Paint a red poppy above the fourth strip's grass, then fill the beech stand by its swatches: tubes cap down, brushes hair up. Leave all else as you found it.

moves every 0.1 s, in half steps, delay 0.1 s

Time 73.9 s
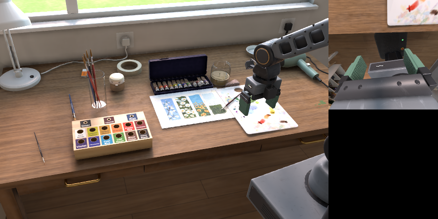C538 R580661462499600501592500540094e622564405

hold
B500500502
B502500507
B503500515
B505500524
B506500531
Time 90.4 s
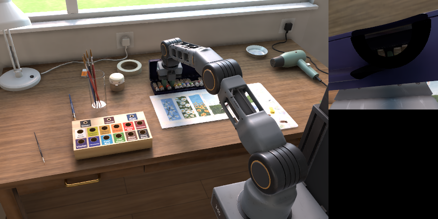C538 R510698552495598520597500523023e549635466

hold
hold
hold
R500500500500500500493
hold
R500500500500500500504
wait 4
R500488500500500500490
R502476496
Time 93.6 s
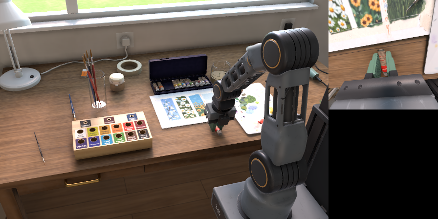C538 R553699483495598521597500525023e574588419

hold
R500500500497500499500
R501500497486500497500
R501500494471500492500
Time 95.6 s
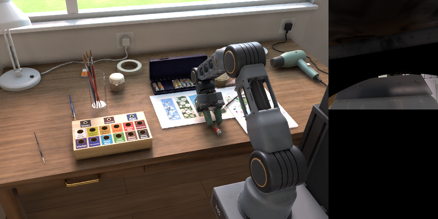C538 R553696483522553418597500526027e562617460

R501498494500496500500
hold
hold
hold
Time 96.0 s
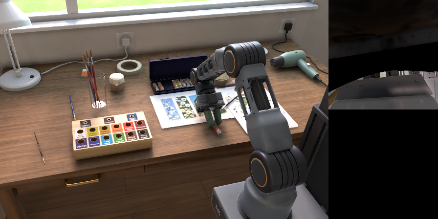C538 R554696483523553418596500527016e561617460

hold
R500498500
R500490500508500502500
R500480500517500504500
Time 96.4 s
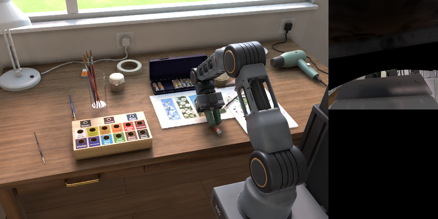C538 R554695483523555419596500527015e562615459

R503468498529506508500
R506462498537514509500
R513466501541528509500
R517478504542540506500
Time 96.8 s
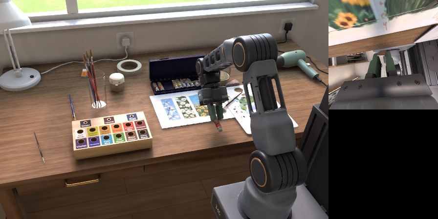C538 R555688482512574434599500517015e567603448

R521488503542550502500
R522492500541554497500
R519492500542554494500
R516492499540552491500
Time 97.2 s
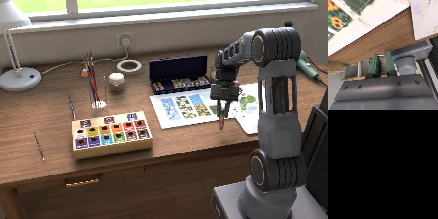C538 R559686483492591459598499479015e575593434

R512494497539552487500
R511496495539554482500
R508496495536554479500
R507496496533552477500
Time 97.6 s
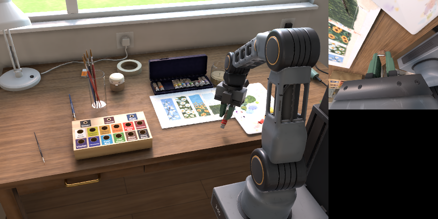C538 R562685482493599489582500443015e577588419

R502498496529552472500
R500498496527554468500
R497500499526554467500
R496500500522554464500
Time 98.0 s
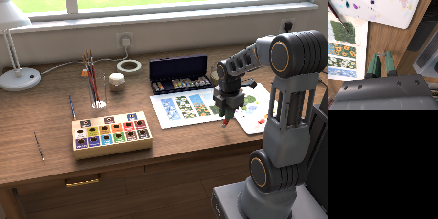C538 R562685481514599508554499416015e576586412

R493502504518554462500
R492502505516554461500
R491506508512548464500
R493508507508542468500
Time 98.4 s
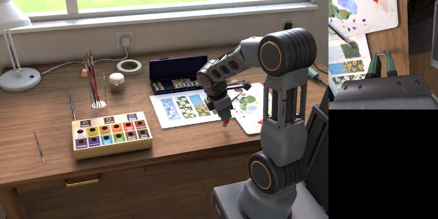C538 R560685482543590508519499402015e570589419

R494514506503528479500
R497518502501514490500
R500518500501506497500
R500516500502502499517
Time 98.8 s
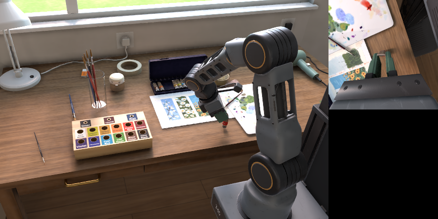C538 R559689483553585502505500400015e565591426

R500510500
hold
hold
hold
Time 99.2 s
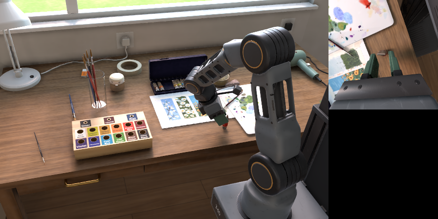C538 R559690483553585503505500400032e565592427

hold
R500500500498500501500
R502500499500500507500
R503502501500500514500
R503502501497500525500
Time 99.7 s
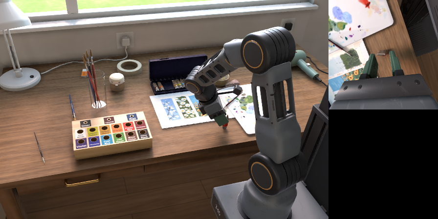C538 R560690483550586503505500400032e566591426

R503504501497500535500
R504504500498500542500
R504504500498500544500
R504506500497502543500
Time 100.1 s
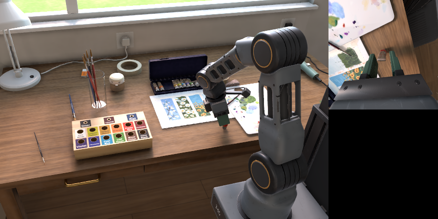C538 R560691483526596501505500400032e572589421

R504504500499502539500
R502502499500500529500
R503500501499500517500
R501502502498500508500
